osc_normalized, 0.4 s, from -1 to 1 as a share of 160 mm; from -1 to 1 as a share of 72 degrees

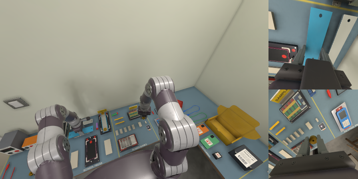R 393 -239 166, -1 0 -100, -40 -92 1, 26. L 511 274 41, 0 0 -100, 100 -1 0, 51. Base. Camera 22 -27 884, 68 -24 -69, -33 -94 0

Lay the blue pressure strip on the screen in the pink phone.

[0.000, 0.000, 0.000, 0.000, 0.000, 0.000, 0.56, -0.387, -0.129, 0.167, 0.002, -0.002, -0.306, 0.04, 0.000, 0.000, 0.000]
